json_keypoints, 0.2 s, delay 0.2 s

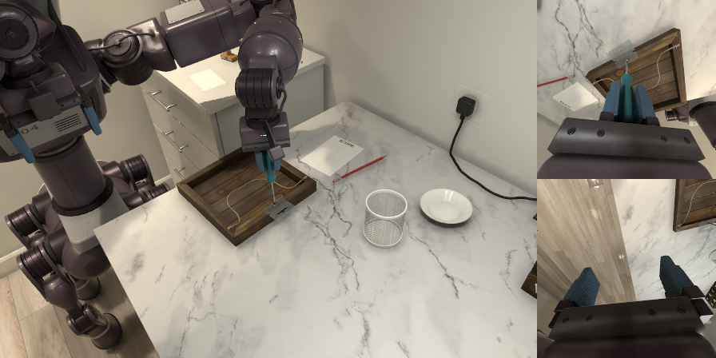R 582 13 360, 0 0 -100, 0 100 0, 94. L 649 347 165, 0 0 -100, -54 -84 0, 22. Camera 1215 3 694, -65 39 -66, 58 81 -10
{"right": {"points": [582.0, 13.3, 480.1, 582.0, -43.7, 360.1, 582.0, 70.3, 360.1]}, "left": {"points": [648.2, 346.9, 284.6, 637.3, 329.5, 164.5, 660.1, 364.8, 164.7]}}

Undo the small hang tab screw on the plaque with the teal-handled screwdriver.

{"right": {"points": [582.2, 13.5, 479.8, 582.2, -43.5, 359.8, 582.2, 70.5, 359.8]}, "left": {"points": [648.1, 346.8, 280.6, 643.1, 338.8, 160.5, 654.3, 355.4, 160.6]}}
